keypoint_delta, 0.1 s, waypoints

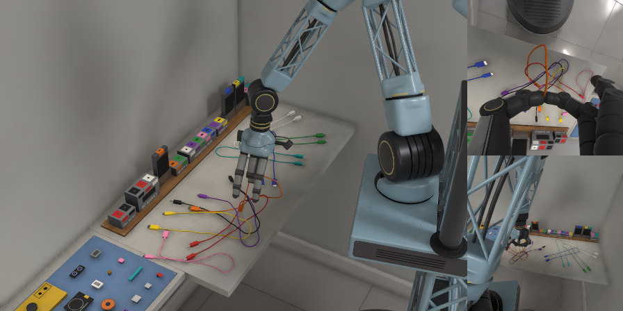R 43 1293 1557, -8 99 -13, -30 -15 -94, 0, tips 0 -12 157, 30 94 176, 0 6 159, -30 94 176. Base. Camera 2290, -1 61 79, 100 2 0

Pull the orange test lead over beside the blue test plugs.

R509485498498501498498500498t500511494i500500500m500482488r500501500 B500500500
